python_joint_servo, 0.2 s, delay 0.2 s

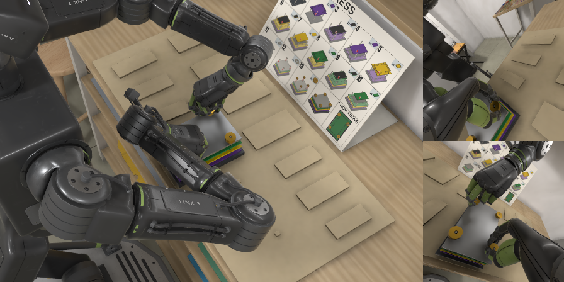R joints 60 23 -93 133 24 -112 108, 334 -40 92, 1 2 -100, 99 -15 0, 9, tips 21 36 123, 23 56 124, 7 64 125, -10 43 56, -22 42 51. L joints 83 2 -104 56 111 -107 -149, 453 52 93, 0 0 -100, 91 -40 1, 18, tips 14 -30 124, 24 -62 125, 7 -64 125, -10 -43 56, -22 -42 51. Torso joints 450. Base. Camera 3 -709 1191, 30 50 -81, 85 -52 0
right.servo_j([1.054, 0.406, -1.629, 2.327, 0.413, -1.949, 1.892])
right.gripper.move(0.009)
right.move_thumb(0.021, 0.036, 0.123)
right.move_index(0.023, 0.056, 0.124)
right.move_middle(0.007, 0.064, 0.125)
right.move_ring(-0.010, 0.043, 0.056)
right.move_little(-0.022, 0.042, 0.051)
left.servo_j([1.457, 0.040, -1.808, 0.978, 1.929, -1.861, -2.607])
left.gripper.move(0.018)
left.move_thumb(0.014, -0.030, 0.124)
left.move_index(0.024, -0.062, 0.125)
left.move_middle(0.007, -0.064, 0.125)
left.move_ring(-0.010, -0.043, 0.056)
left.move_little(-0.022, -0.042, 0.051)
torso.move(0.450)
base.move(0.000, 0.000, 0.000)

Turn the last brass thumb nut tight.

right.servo_j([1.059, 0.423, -1.630, 2.337, 0.426, -1.942, 1.870])
right.gripper.move(0.008)
right.move_thumb(0.021, 0.035, 0.123)
right.move_index(0.023, 0.058, 0.124)
right.move_middle(0.006, 0.064, 0.125)
right.move_ring(-0.010, 0.042, 0.056)
right.move_little(-0.022, 0.041, 0.052)
left.servo_j([1.455, 0.033, -1.805, 0.955, 1.930, -1.866, -2.595])
left.gripper.move(0.017)
left.move_thumb(0.014, -0.029, 0.124)
left.move_index(0.024, -0.063, 0.125)
left.move_middle(0.007, -0.065, 0.125)
left.move_ring(-0.010, -0.044, 0.056)
